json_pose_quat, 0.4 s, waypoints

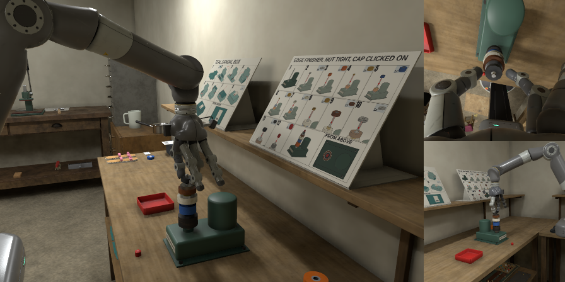R 580 172 236, 0 0 -100, 12 -99 0, 46, tips 0 -36 176, 30 125 157, 0 34 178, -30 124 157. Camera 264 -660 543, 42 88 -23, 90 -43 0
{"arm": {"position": [0.580, 0.172, 0.236], "rotation": [0.002, -0.998, -0.062, 0.000], "gripper": 0.046, "thumb": [0.000, -0.036, 0.176], "index": [0.030, 0.125, 0.157], "middle": [0.000, 0.034, 0.178], "ring": [-0.030, 0.124, 0.157]}}

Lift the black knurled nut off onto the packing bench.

{"arm": {"rotation": [0.002, -0.943, 0.334, 0.000], "gripper": 0.047, "middle": [0.000, 0.033, 0.178], "ring": [-0.030, 0.124, 0.158]}}
